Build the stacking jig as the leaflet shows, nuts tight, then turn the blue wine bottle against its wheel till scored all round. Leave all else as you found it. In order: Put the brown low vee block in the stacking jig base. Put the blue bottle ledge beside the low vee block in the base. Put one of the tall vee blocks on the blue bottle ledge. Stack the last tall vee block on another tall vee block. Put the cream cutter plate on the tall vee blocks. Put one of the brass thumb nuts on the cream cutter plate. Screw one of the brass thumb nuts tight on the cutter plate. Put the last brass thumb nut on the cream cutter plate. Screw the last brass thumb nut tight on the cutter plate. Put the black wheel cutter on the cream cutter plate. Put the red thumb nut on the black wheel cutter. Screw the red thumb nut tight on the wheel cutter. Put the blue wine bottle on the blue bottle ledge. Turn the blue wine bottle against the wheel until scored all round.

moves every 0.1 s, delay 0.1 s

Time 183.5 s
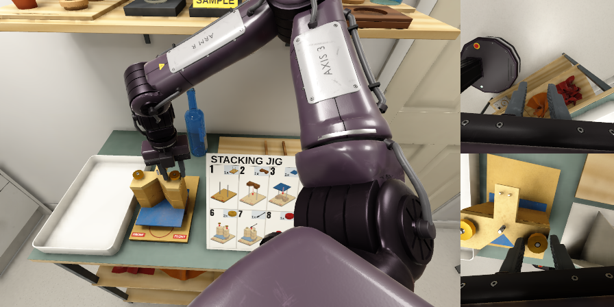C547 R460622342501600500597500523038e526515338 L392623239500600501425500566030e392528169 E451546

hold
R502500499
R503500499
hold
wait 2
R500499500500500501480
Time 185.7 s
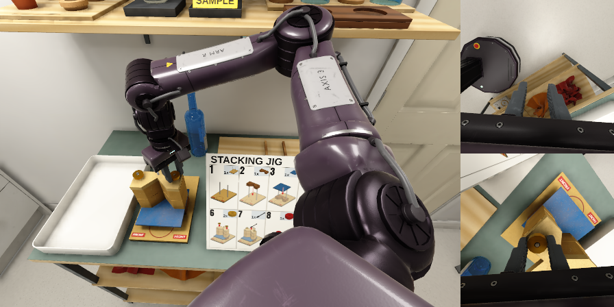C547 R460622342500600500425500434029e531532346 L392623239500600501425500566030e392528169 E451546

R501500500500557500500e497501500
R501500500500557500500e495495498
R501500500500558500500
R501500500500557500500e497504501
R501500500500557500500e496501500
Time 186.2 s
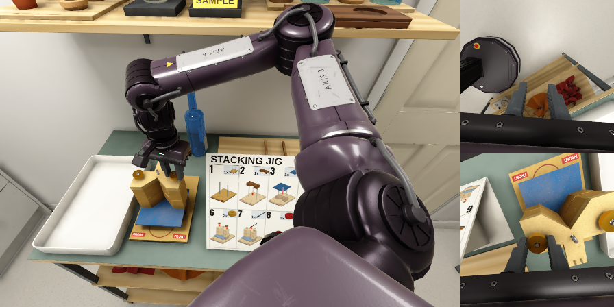C547 R460622342500600500407500536029e531532345 L392623239500600501425500566030e392528169 E451546

R501500500500557500500e497500500
R501500500500557500500e495498499
R501500500500558500500
R501500500500557500500e496502500
R501500500500557500500e495495498
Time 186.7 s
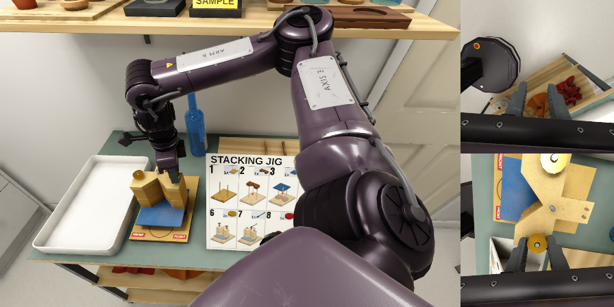C547 R460622342500600500489500599029e531532346 L392623239500600501425500566030e392528169 E451546

R501500500500558500500
R501500500500557500500e497504501
R501500500500557500500
R501500500500553500500
R501500500500533500500
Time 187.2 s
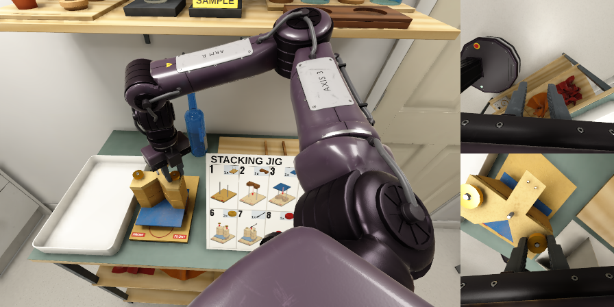C547 R460622342500600500582500557029e531533346 L392623239500600501425500566030e392528169 E451546

R501500500500512500500
hold
hold
R501500500500500500510
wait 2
R501500500500499500500
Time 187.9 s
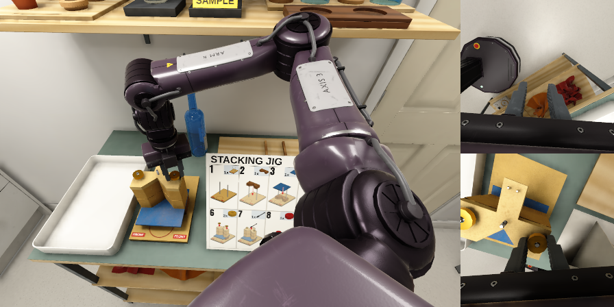C547 R460622342500600500592500539029e531535346 L392623239500600501425500566030e392528169 E451546

hold
hold
R501499499500496500500e497496499
R501499499500476500500e496493498
R500499499500454501500
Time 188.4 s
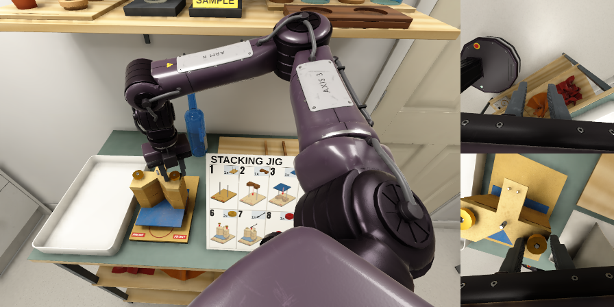C547 R460622342500600500591500541039e531534346 L392623239500600501425500566030e392528169 E451546

R501500499500444500500
R501499500500443500500e496493498
R501499500500442500500
R501499499500442500500e496491497
R501500498500443500500
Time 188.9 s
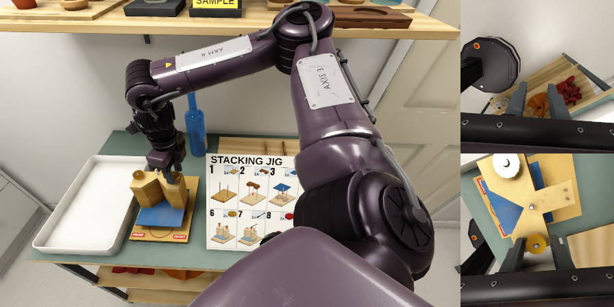C547 R460622342500600500515500599039e531531345 L392623239500600501425500566030e392528169 E451546

R501499499500443500500
R501499499500443500500e496491497
R501499500500443501500
R501500500500443500500
R501500499500443500500
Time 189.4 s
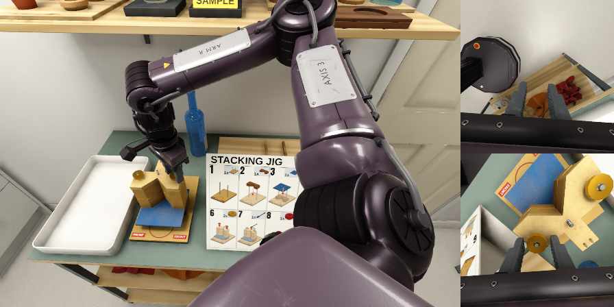C547 R460622342500600500419500559039e530526343 L392623239500600501425500566030e392528169 E451546

R501499499500442501500
R501499499500442501500e499503501
R501499499501443500500
R501500500501443500500
R501499500500443500500e498503501
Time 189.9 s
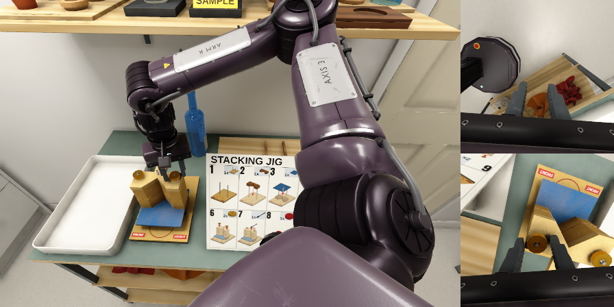C547 R460622342500600500410500456039e529525343 L392623239500600501425500566030e392528169 E451546

R501499499500443500500
R501500499500443500500e497501500
R501499499500442500500e498502501
R501499499500442500500
R501500500500443500500e497501500
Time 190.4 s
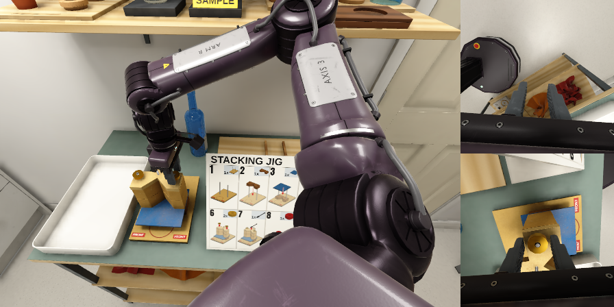C547 R460622342500600500498500400039e530526343 L392623239500600501425500566030e392528169 E451546

R501499499500443500500
R501499499500443500500
R501499499500443500500e498502501
R501499499500446500500
R501500500500459500500
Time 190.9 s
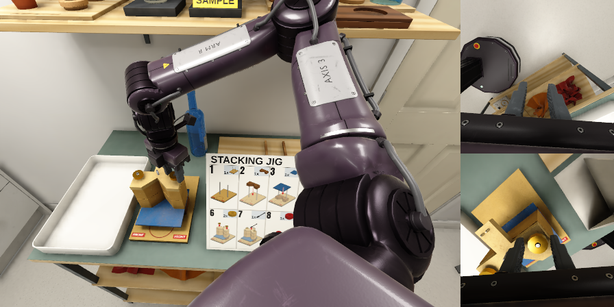C547 R460622342500600500588500452039e530525343 L392623239500600501425500566030e392528169 E451546

R501500500500474500500
R501499499500481500500
R501499499500483500500
R501499499500483500500
R500500499500483500500e489479489
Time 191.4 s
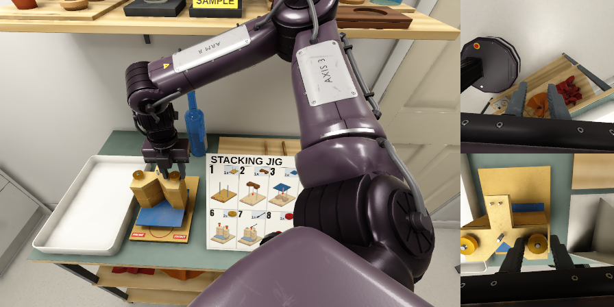C547 R460622342500600500600500504039e529524342 L392623239500600501425500566030e392528169 E451546

R501500499500487500500e485469483
R502498500500494500500
hold
hold
hold
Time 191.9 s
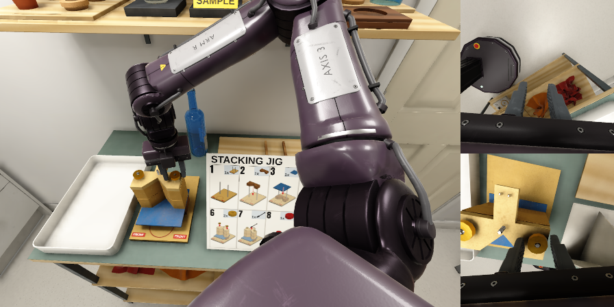C547 R460622342500600500597500523039e527516338 L392623239500600501425500566030e392528169 E451546

hold
R501499499500500500479
hold
hold
hold
hold
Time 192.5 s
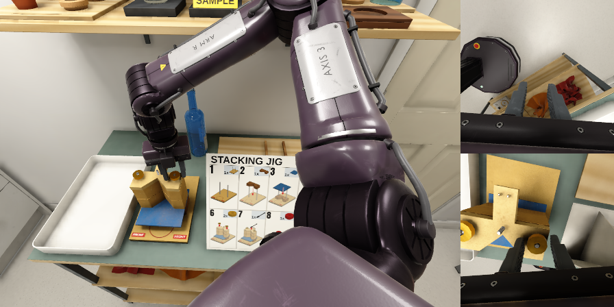C547 R460622342500600500597500523035e526516338 L392623239500600501425500566030e392528169 E451546

hold
R501499499500504500500
R500500499500524500500e504520511
R501500499500546500500e509535518
R501499500500556500500
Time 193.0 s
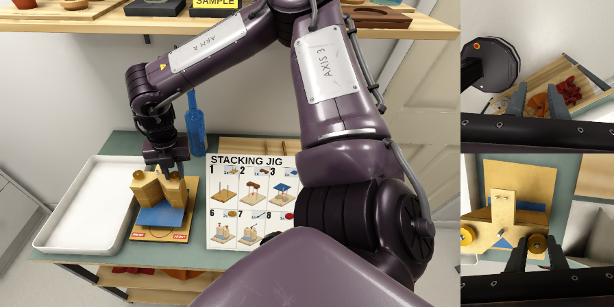C547 R460622342500600500600500508029e528519340 L392623239500600501425500566030e392528169 E451546

R501499500500558500500
R501499500500558500500
R500499500500558500500e499508503
R500499500500557500500e497503501
R500499500500557500500
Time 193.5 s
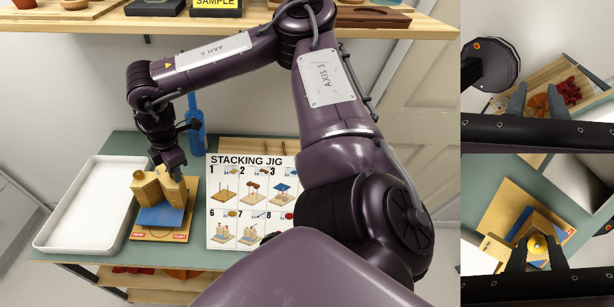C547 R460622342500600500554500416029e530529344 L392623239500600501425500566030e392528169 E451546

R500499500500557500500
R500499500500557500500
R500500500500557500500e498504501
R500500500500558500500
R500500501500558500500e498500500
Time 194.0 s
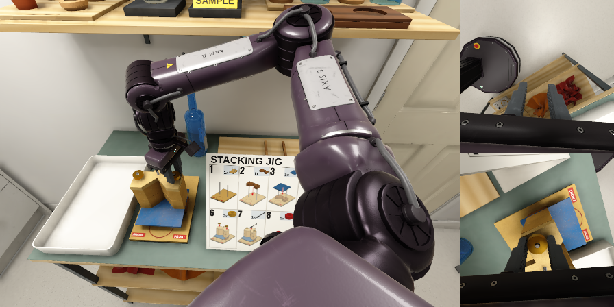C547 R460622342500600500451500413029e531532345 L392623239500600501425500566030e392528169 E451546

R500500501501557500500
R500500501501557500500e496501500
R501500501500558500500e497497499
R501500501500558500500e497497499
R501500501500558500500
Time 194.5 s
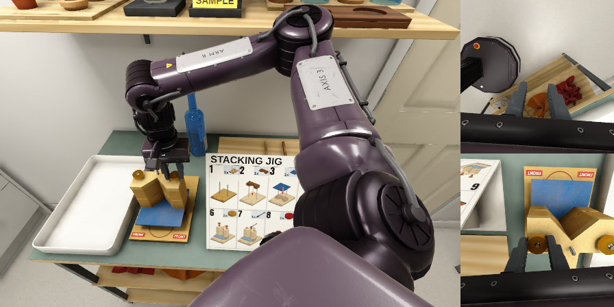C547 R460622342500600500400500504029e531532346 L392623239500600501425500566030e392528169 E451546

R501500501500557500500e497501500
R501500501500557500500
R501500501500557499500e495497499
R501500501500558499500
R501500500500558500500e497501500
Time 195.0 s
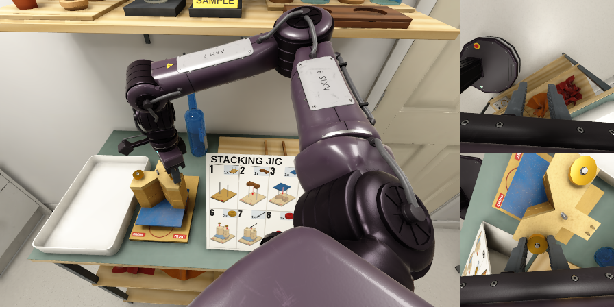C547 R460622342500600500457500590029e531532346 L392623239500600501425500566030e392528169 E451546

R501500500500557500500e497496499
R501500500500557500500
R501500500500557500500e498503501
R501500500500557500500
R501500500500553500500
